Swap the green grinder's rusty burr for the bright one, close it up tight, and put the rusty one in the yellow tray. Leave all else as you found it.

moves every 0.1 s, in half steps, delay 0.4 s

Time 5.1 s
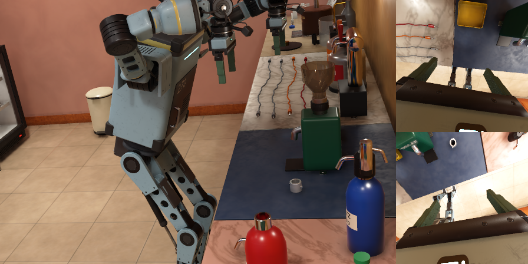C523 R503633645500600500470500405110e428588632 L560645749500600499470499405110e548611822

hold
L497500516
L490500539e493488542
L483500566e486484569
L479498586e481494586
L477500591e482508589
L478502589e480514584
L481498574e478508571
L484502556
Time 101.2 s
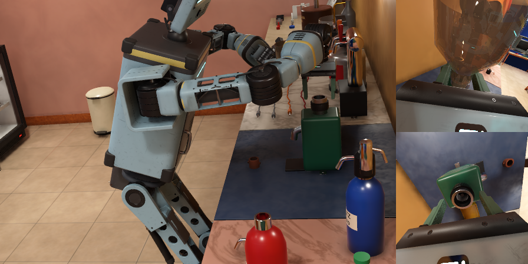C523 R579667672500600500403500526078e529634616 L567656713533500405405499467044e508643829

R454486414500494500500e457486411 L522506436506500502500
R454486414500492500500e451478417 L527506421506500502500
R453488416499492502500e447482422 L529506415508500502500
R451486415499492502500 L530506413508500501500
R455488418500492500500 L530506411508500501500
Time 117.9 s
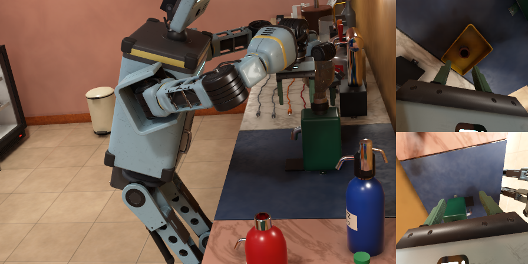C523 R552653624499600500401499512078e500618570 L598701736500600500405500467050e545636791

hold
hold
hold
hold
hold
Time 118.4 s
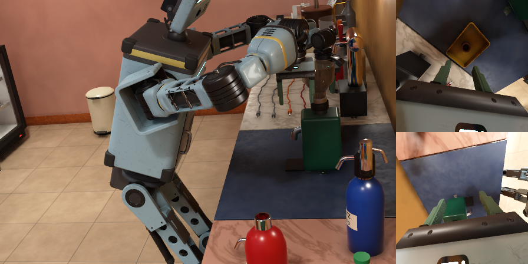C523 R552653624499600500401499512078e500618570 L599691738500600500405500468050e544632792

hold
hold
hold
hold
hold
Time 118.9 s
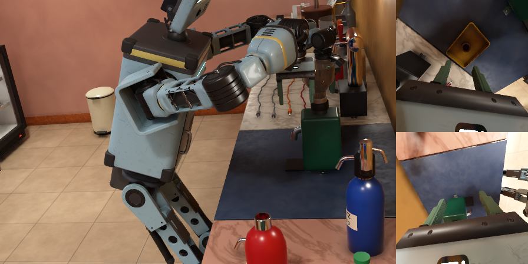C523 R552653624499600500401499512078e500618570 L599691738500600500405500468050e544632792

hold
hold
hold
hold
hold
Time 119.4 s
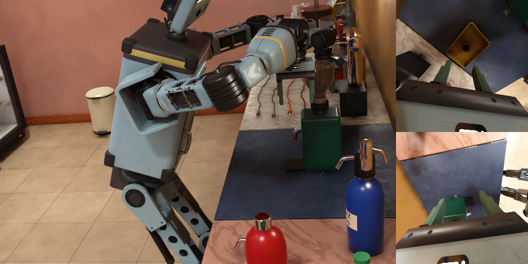C523 R552653624499600500401499512078e500618570 L599691738500600500405500468050e544632792

done
